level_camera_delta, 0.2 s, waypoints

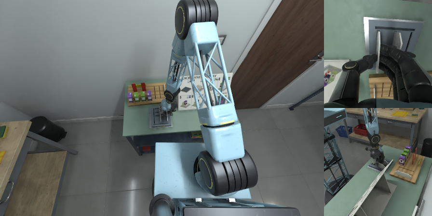R 40 1001 525, -9 100 0, -99 -9 -8, 0, tips 0 -12 175, 30 10 177, 0 10 177, -30 10 178. Base. Camera 1069, 0 87 49, 100 0 0

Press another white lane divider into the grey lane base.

R500504500500500500500t500500500i500501500m500501500r500501500 B500500500
